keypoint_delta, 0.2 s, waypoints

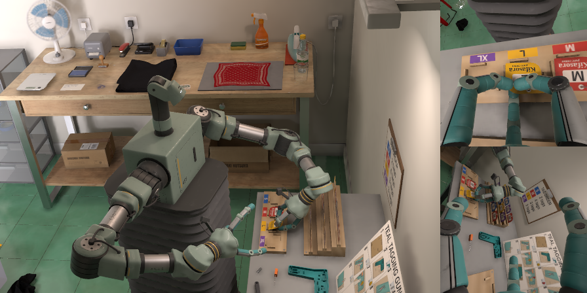R -7 1106 1211, 64 20 74, 74 -40 -54, 142, tips 0 -82 147, 71 41 147, -71 41 147. L 111 1349 1488, -64 77 -2, -22 -16 96, 4, tips 0 9 133, 8 -5 133, -10 -5 147. Base. Camera 1383, -4 55 83, 100 8 0

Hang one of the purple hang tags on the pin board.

R500500500 L498500497501501495499500504t500500500i500500499m500500500
